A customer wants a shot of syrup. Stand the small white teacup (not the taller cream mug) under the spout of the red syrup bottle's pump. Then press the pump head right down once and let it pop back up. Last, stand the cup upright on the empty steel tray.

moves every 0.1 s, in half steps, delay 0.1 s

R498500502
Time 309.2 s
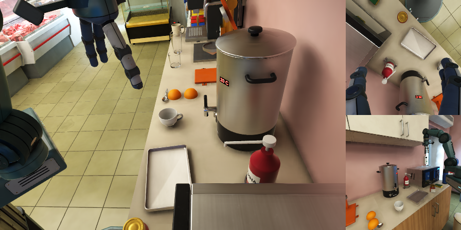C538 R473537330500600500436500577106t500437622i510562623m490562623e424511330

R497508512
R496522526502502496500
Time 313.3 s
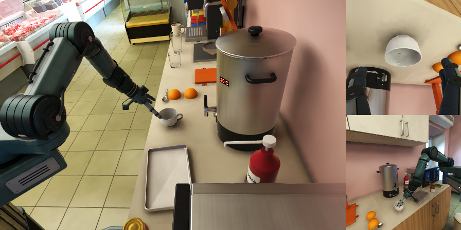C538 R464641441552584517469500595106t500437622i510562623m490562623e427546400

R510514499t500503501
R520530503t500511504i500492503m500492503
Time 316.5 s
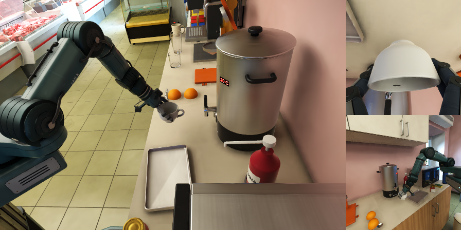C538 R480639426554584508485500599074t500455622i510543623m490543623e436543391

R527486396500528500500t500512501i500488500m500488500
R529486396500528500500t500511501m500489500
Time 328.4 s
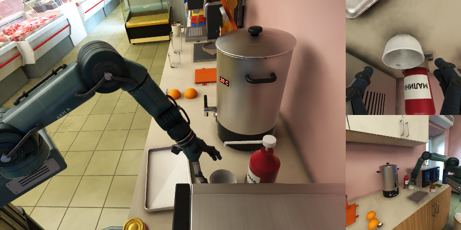C538 R514646356549584477542500591097t500444622i510555623m490556623e459549355

R523546486
R517536489
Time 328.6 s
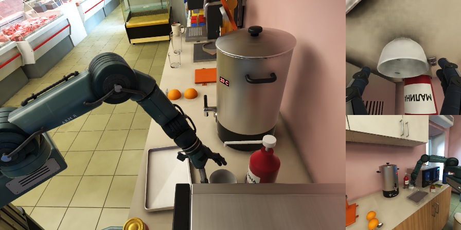C538 R518652355549584477542500591102t500442622i510558623m490558623e462556355

R512524493
R506512498
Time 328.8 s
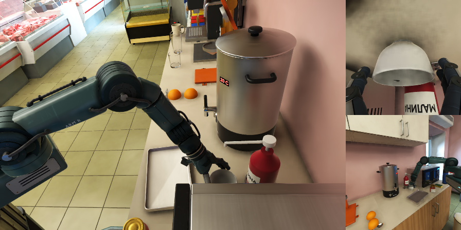C538 R520657353549584477542500591103t500441622i510558623m490558623e463560354

hold
hold
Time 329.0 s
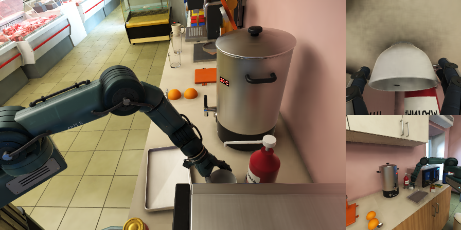C538 R521659353549584477542500591103t500441622i510558623m490558623e464562354

hold
Rt500509500i500492500m500491500
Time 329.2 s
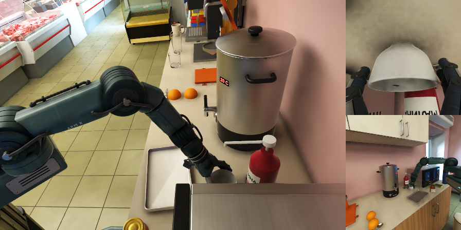C538 R521659353549584477542500591103t500441622i510558623m490558623e464562354

Rt500513500i500488500m500488500
Ri500489500m500488500
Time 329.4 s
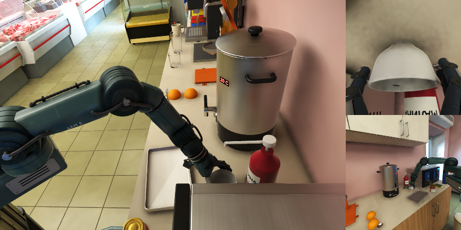C538 R521659353549584477542500591100t500443622i510557623m490556623e464562354

Rt500507500i500490500m500495500
Rt500505500i500496500m500495500
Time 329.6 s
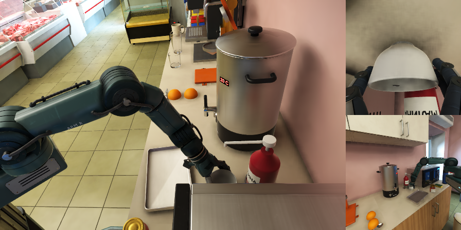C538 R521659353549584477542500591082t500452622i510548623m490548623e464562354

Rt500493500i500496500m500496500
Rt500500501i500496500m500494500
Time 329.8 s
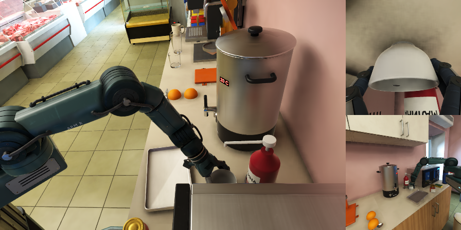C538 R521659353549584477542500591077t500454622i510544623m490546623e464562354

Rt500511501i500489500m500488500
Rt500523500i500485500m500486500
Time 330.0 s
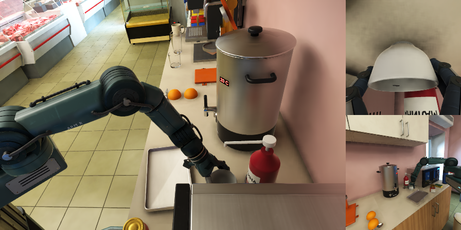C538 R521659353549584477542500591080t500450623i510543623m490544623e464562354

Rt500521500
R496492500t500520499i500482499m500482499
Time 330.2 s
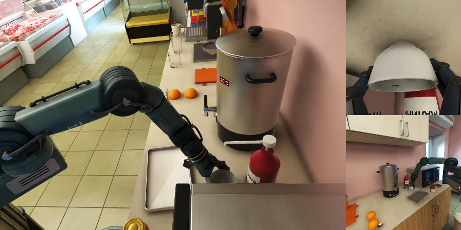C538 R521659353549584477542500591075t500454623i510542623m490543623e464562354

R492480503t500517499
R486466505t500516500i500482499
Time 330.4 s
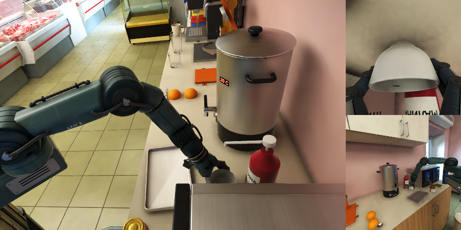C538 R521658353549584477542500591073t500456623i510543623m490544623e464562354

R477458510t500515500i500483499m500483500
R463456515t500514500i500484499m500484500
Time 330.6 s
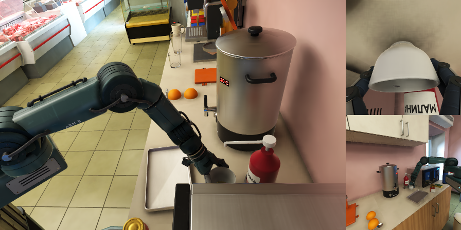C538 R520655353549584477542500591074t500455622i510543623m490544623e463559354

R445460522t500513500i500485499m500485500
R432472529t500512501i500486500m500486500
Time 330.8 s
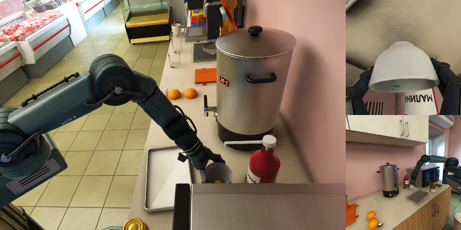C538 R516650355549584477542500591074t500455622i510543623m490544623e460554355

R422488533500498500500t500512501i500488500m500487500
R418500534t500511501m500488500
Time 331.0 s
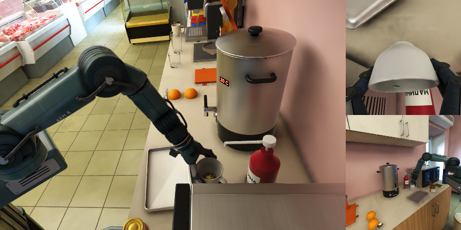C538 R509647358549584477542500591074t500455622i510542623m490543623e456550357

R416504534
R418504532t500510501i500489500
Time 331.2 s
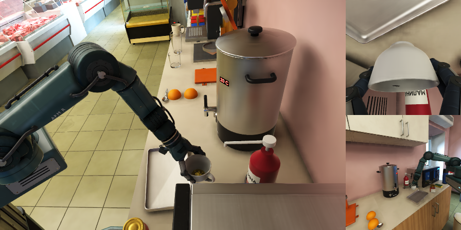C538 R500647362550584478541500591074t500454622i510542623m490543623e451548359

R426504529m500489500
R434504527500498500500
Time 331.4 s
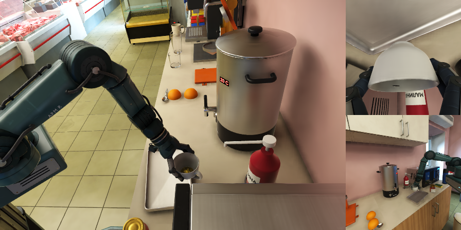C538 R491648365550584478541500591074t500454622i510542623m490543623e446547363

R443502522
R453500517
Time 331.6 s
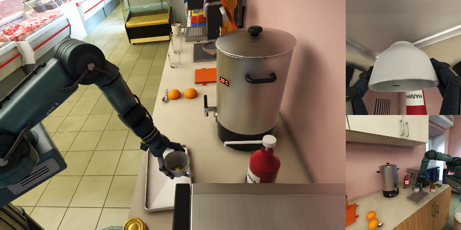C538 R484648368550584478541500591075t500454622i510542623m490543623e441547366

R463500515
R477502510
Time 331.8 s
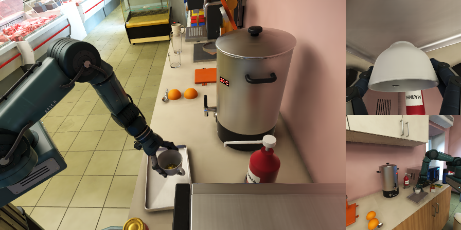C538 R479648370550584478540500591075t500454622i510542623m490543623e438547368

R490500505
hold
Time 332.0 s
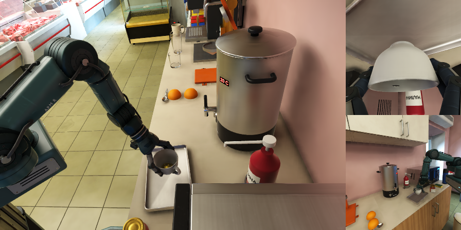C538 R476649372550584478540500591075t500454622i510542623m490543623e437547369

hold
hold
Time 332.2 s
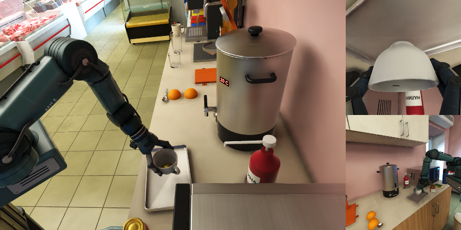C538 R476649372550584478540500591075t500454622i510542623m490543623e437547370

hold
hold
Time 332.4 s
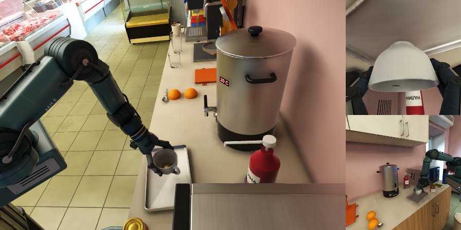C538 R476649372550584478540500591075t500454622i510542623m490543623e437547370

hold
hold
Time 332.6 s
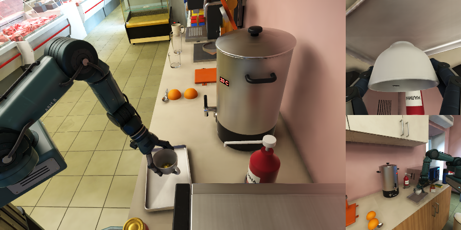C538 R476649372550584478541500591075t500454622i510542623m490543623e437547370

R500514498
R500528498
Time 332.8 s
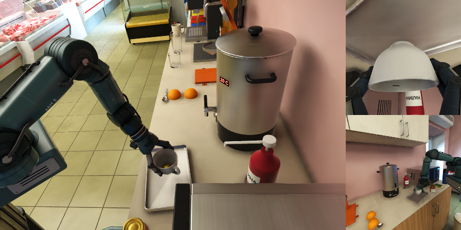C538 R476649372550584478541500591075t500454622i510542623m490543623e437547370

R498530500
R498528500
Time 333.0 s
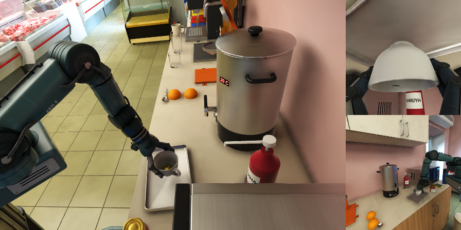C538 R476652372550584478541500591075t500454622i510542623m490543623e437550370

R498522498
R498514500
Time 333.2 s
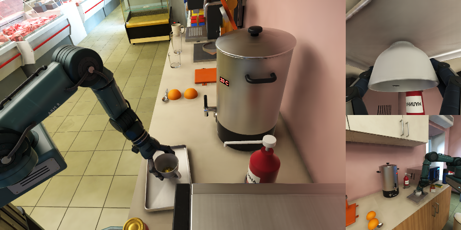C538 R476655372550584478541500591075t500454622i510542623m490543623e438553371

R498506500
hold
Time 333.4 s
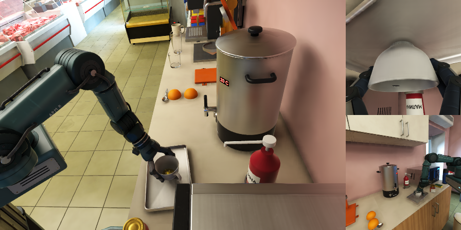C538 R476657372550584478541500591075t500454622i510542623m490543623e438555371

hold
R498500498t500505500i500494500m500494500
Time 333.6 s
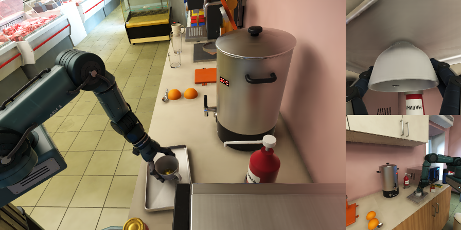C538 R476658372550584478541500591075t500454622i510542623m490543623e438555371

R498502498t500501500i500500501m500500501
Rt500499500i500502500m500502500
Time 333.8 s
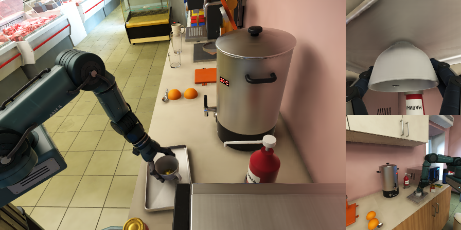C538 R476658372550584478541500591075t500454622i510542623m490544623e438555371

Rt500498500i500503500m500503500
Rt500496501i500503500m500503500
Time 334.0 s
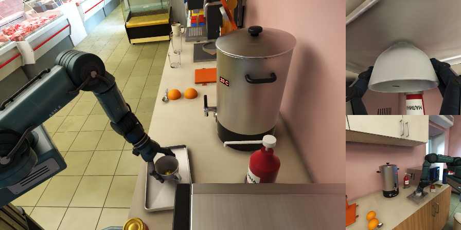C538 R476658372550584478541500591077t500453622i510544624m490545623e438555371

R498498502t500492500i500508500m500508500
R494490502t500484500i500516500m500515500
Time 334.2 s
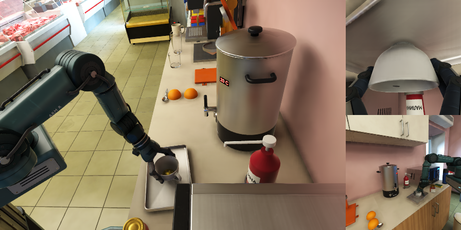C538 R476658372550584478541500591081t500451622i510545623m490547623e438555371

R486478505t500489500i500512500m500511500
R478462507t500494500i500509500m500509500
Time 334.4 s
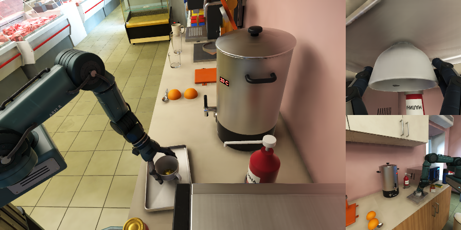C538 R475657372550584478540500591095t500444623i510552624m490553624e438554371

R471450512t500498500i500505500m500504500
R469436512
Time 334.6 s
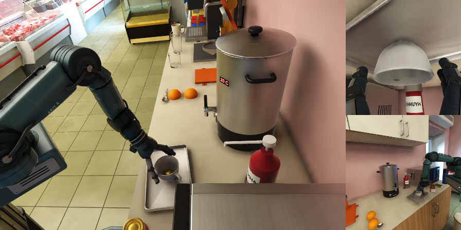C538 R473653373550584478540500591106t500438623i510560624m490560623e436550372

R471424512
R477422510
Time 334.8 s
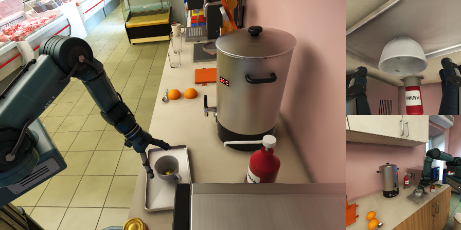C538 R470646374550584478540500591106t500436622i510563623m490563623e432544372

R484428505i500499500
R492438501
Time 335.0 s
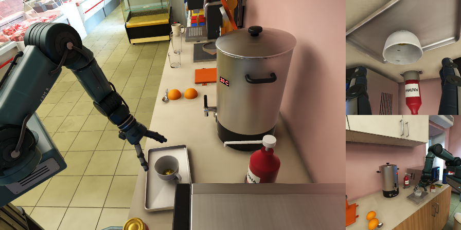C538 R467638376550584479540500592106t500436622i510563624m490563623e429536370

R496446500
R498458500
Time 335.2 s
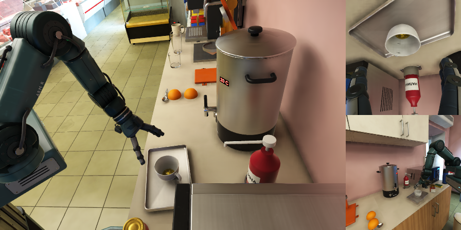C538 R466630376550584478540500592106t500436623i510562624m490563623e427530368

R498468500
R498482500
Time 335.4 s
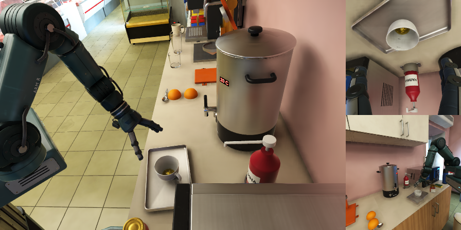C538 R466626376550584478540500591106t500436623i510562624m490563623e426526366

hold
hold
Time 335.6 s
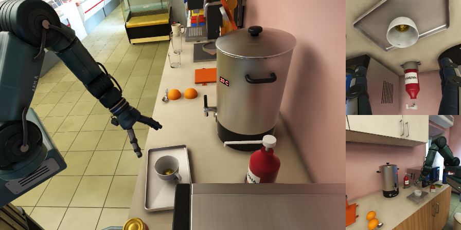C538 R466623376550584478540500591106t500436623i510562624m490563623e426525365

hold
hold
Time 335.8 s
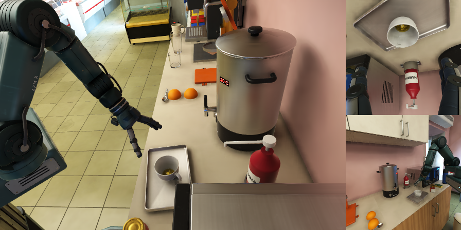C538 R466623376550584478541500591106t500436623i510562624m490563623e426525365

hold
hold
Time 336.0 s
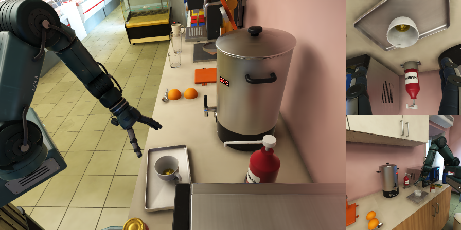C538 R466623376550584478541500591106t500436623i510562624m490563623e426525365

hold
hold
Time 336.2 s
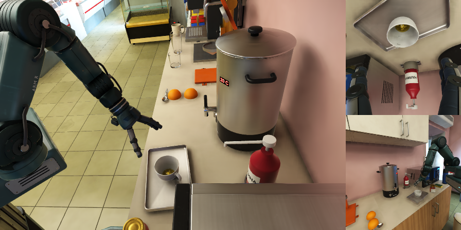C538 R466623376550584478541500591106t500436623i510562624m490563623e426525365

hold
hold
